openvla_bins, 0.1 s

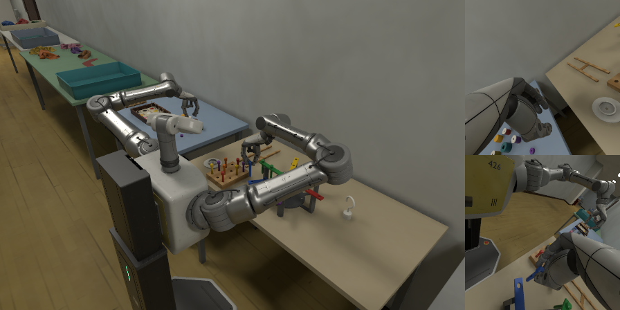R 81 31 1376, 0 85 52, -88 -25 41, 11, tips 16 38 135, 25 66 136, 6 65 136, -11 43 68. L -229 -222 1718, 1 86 52, -79 32 -52, 28, tips 15 -28 134, 26 -73 136, 7 -73 135, -11 -43 71. Base. Camera 952, -1 -85 -52

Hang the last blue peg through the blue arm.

129 130 127 128 128 128 0 128 128 128 128 128 128 128 128 128 128 128 128 128 128 128 128 128 128 70 128 128 128 128 128 128 128 128 128 128 128 128 128 128 128
